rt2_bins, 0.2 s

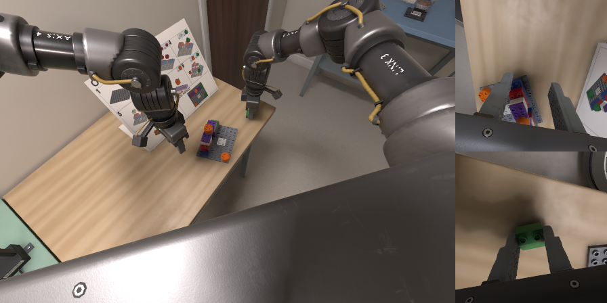R 600 -255 28, 0 0 -100, -92 40 0, 30. L 448 51 160, 0 1 -100, 87 50 0, 46. Camera 113 -18 677, 46 -13 -88, -27 -96 0

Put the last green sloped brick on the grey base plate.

0 127 129 133 128 128 156 255 128 128 128 128 128 128 148
